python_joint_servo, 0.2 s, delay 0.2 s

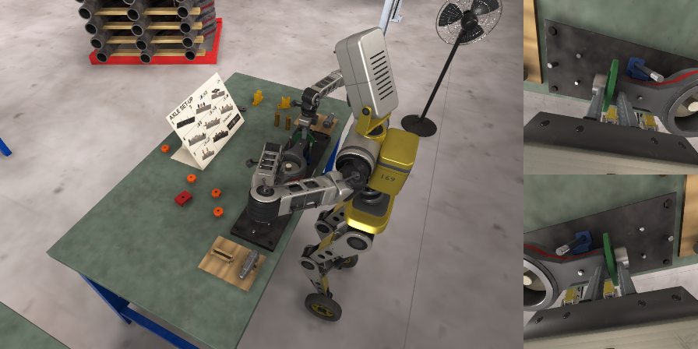R joints 82 58 -84 133 -93 93 75, 319 -196 961, -1 -1 -100, -1 -100 1, 24. L joints 111 53 -115 132 -86 76 75, 323 185 961, 0 0 -100, 0 -100 0, 24. Torso joints 425. Base. Camera 12 930 1933, 29 -61 -74, -90 -43 1
right.servo_j([1.435, 1.019, -1.461, 2.317, -1.623, 1.625, 1.303])
right.gripper.move(0.024)
left.servo_j([1.937, 0.927, -2.016, 2.298, -1.504, 1.323, 1.312])
left.gripper.move(0.024)
torso.move(0.425)
base.move(0.000, 0.000, 0.000)

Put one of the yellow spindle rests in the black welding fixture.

right.servo_j([1.458, 1.020, -1.441, 2.317, -1.585, 1.644, 1.304])
left.servo_j([1.938, 0.932, -2.014, 2.298, -1.499, 1.324, 1.309])
